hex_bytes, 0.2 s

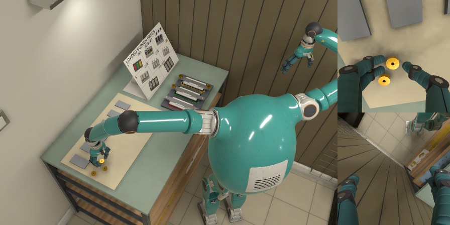R 666 1109 1167, 0 100 0, -97 0 -23, 126, tips 0 -75 146, 12 74 147, -12 74 147. L -347 1431 805, 2 100 0, 67 -1 74, 32, tips 0 25 145, 12 -25 146, -12 -24 146. Base. Camera 2262, 0 79 62, 100 0 0

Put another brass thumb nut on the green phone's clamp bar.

800800800800800800000800800800800800800800800800800800831800800800BEC800800800800800800800800800800800800
